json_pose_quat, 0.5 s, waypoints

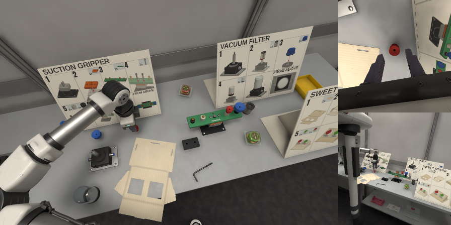R 665 58 62, 0 1 -100, 100 0 0, 44. Base. Camera 354 -57 655, 49 -7 -87, -21 -98 -4
{"arm": {"position": [0.665, 0.058, 0.062], "rotation": [0.004, -0.706, -0.709, -0.001], "gripper": 0.044}, "base": [0.000, 0.000, 0.000]}

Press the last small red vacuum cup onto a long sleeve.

{"arm": {"position": [0.664, 0.057, 0.021], "rotation": [0.004, -0.705, -0.709, -0.001]}}
